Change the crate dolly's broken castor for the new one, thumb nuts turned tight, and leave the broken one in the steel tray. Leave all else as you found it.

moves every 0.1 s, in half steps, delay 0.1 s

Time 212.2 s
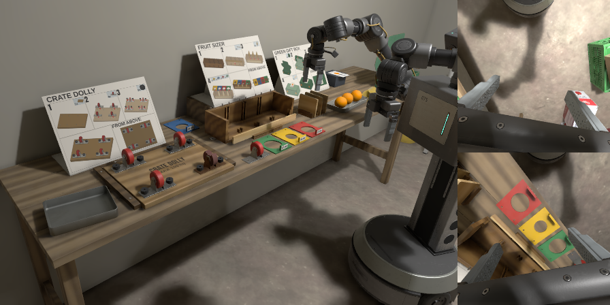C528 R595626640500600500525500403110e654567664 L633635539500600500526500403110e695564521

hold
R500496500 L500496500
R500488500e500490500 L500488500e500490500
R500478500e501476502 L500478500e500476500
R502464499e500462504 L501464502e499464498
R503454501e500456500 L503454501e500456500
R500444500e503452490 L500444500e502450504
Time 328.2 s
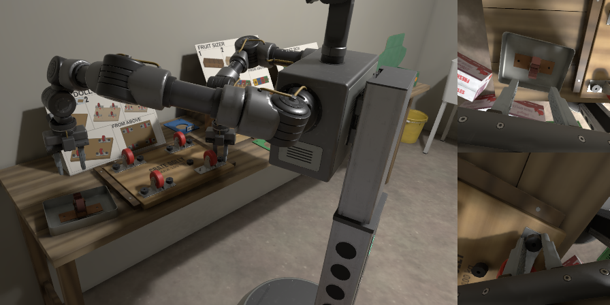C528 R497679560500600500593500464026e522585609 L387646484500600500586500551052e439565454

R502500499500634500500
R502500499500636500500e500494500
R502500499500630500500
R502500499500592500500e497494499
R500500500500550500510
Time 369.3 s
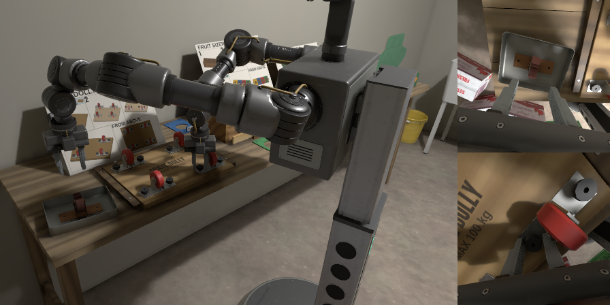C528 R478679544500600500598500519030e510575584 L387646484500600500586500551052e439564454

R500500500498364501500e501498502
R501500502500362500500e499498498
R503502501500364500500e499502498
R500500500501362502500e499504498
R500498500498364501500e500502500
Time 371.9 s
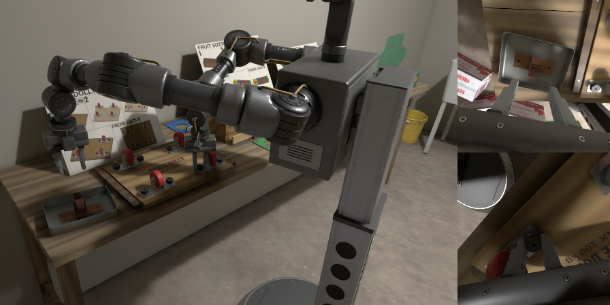C528 R478679544500600500400500493024e510575584 L387646484500600500586500551052e439565454

R500500500500634500500
R500500500500636500500
R500500500500634500500
R500500500500634500500e502518506
R500500500500636500500e501508502
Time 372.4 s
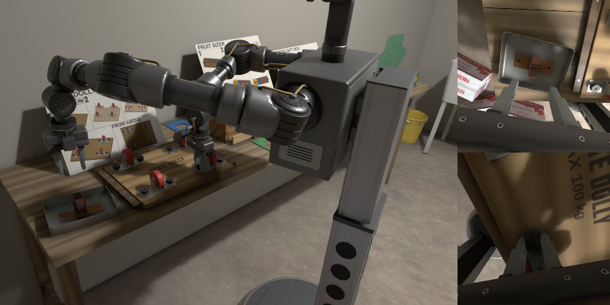C528 R478679544500600500449500586024e511584588 L387646484500600500586500551052e439565454

R500500500500636500500e499494498
R500500500500636500500e500500500
R500500500500634500500e499494498
R500500500500636500500e500498500
R500500500500634500500e500498500
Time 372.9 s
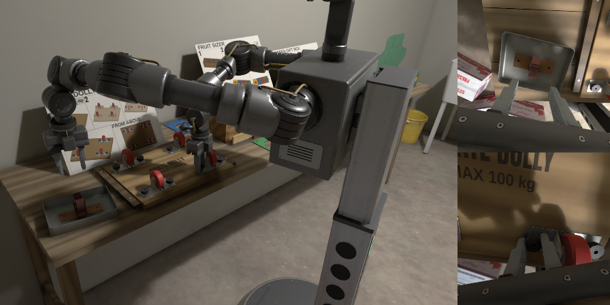C528 R478679544500600500555500584024e511585588 L387646484500600500586500551052e439565454

R500500500500634500500e500498500
R500500500500634500500
R500500500500636500500e500500500
R500500500498636501500e500506504
R500500500500636500500e499494498
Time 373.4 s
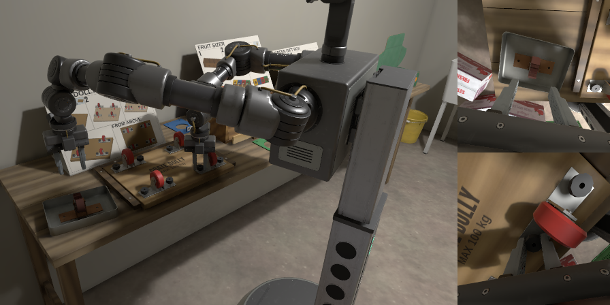C528 R478679544500600500599500489024e511586588 L387646484500600500586500551052e439565454

R500500500500634500500e500500500
R500500500500634500500e503496501
R500500500498636501500e499496503
R500500500500630500500
R500500500500592500500e501506502
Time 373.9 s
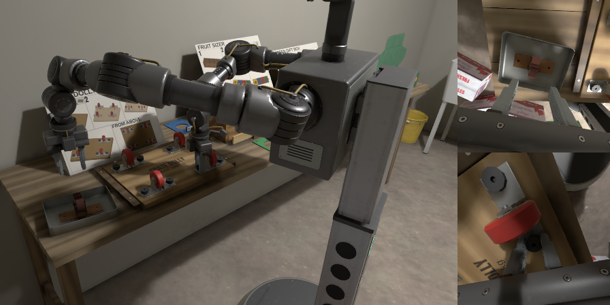C528 R478679544500600500534500406024e511585588 L387646484500600500586500551052e439565454

R500500500500550500510
R500500500500516500507
hold
hold
R502500499500492500500
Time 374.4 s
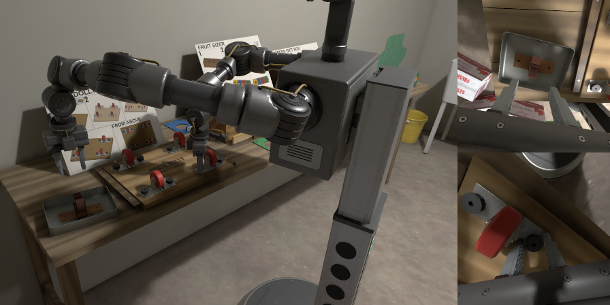C528 R478679544500600500503500400031e511586588 L387646484500600500586500551052e439565454

R502498499498450501500
R500498500498404501500
R500498500500374500500e495466489
R500500500500366500500
R502500499500364500500e495458483
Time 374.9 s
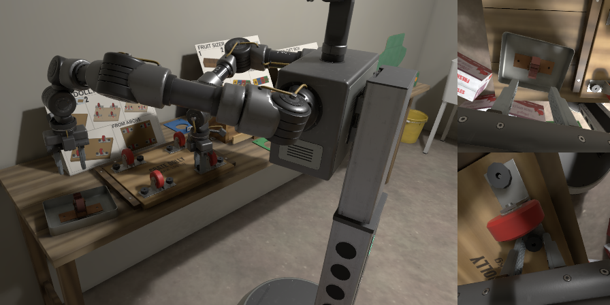C528 R478679544500600499560500420031e511583588 L387646484500600500586500551052e439565454

R500500500500362500500
R501500502501364502500
R501500502501364502500e498478486
R500498500500364500500e500486494
R502498499500364500500e500492494
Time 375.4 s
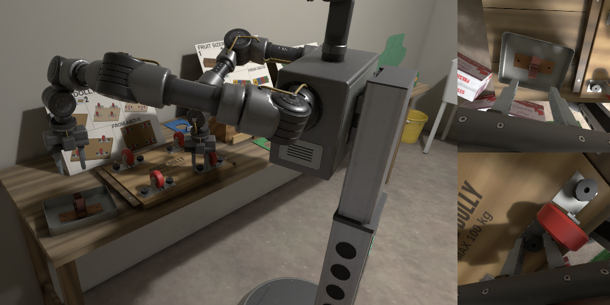C528 R478679544500600500598500519031e510574584 L387646484500600500586500551052e439565454

R500498500500364500500e500498500
R501500502500364500500e500500500
R500500500500364500500e500500500
R500500500498364501500e501502502
R502500499498364501500e500500500
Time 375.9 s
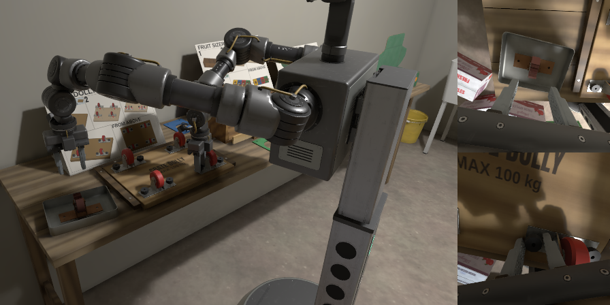C528 R478679544500600500525500597031e510573583 L387646484500600500586500551052e439565454

R500500500500364500500e500498500
R500500500501364502500e500500500
R500500500501364502500e500502500
R500500500500364500500e500502506
R501500502500364500500e500498500
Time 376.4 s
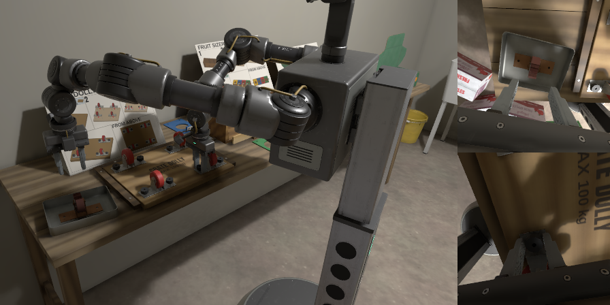C528 R478679544500600500424499565031e510574583 L387646484500600500586500551052e439565454

R500500500500364500500e500500500
R500500500500364500500e501500502
R500498500500364500500
R503500501500374500489
R502498499500414500500
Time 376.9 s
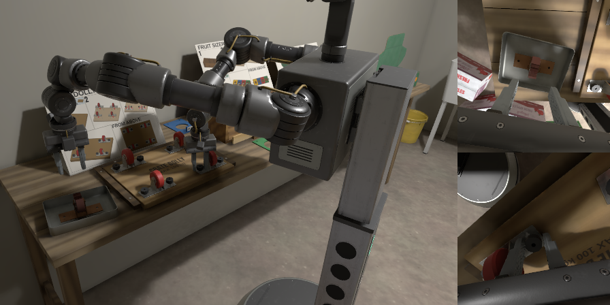C528 R478679544500600500408500460031e510573583 L387646484500600500586500551052e439565454

R500500500500460500500
hold
hold
R502500499500500500494
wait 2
R502500499500550500500
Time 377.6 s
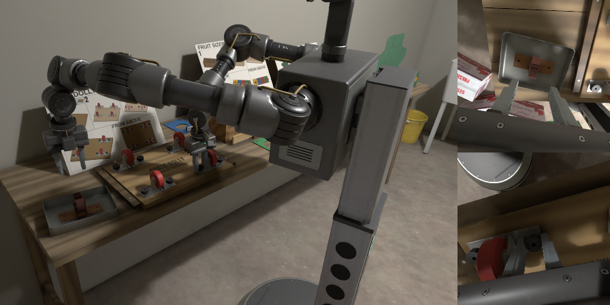C528 R478679544499600500423499436025e510570581 L387646484500600500586500551052e439565454

R502500499499598498500
R502500499499632498500
R502500499500636500500
R500500500500636500500
R500500500500636500500
